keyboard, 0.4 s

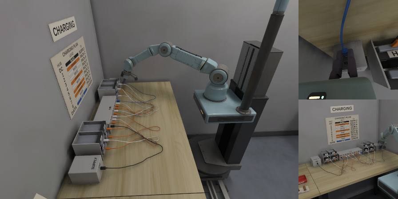R -236 651 1299, -38 93 -1, 3 0 -100, 13. Base. Camera 707, -1 54 84, 100 2 0

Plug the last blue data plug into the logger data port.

> a8 x13
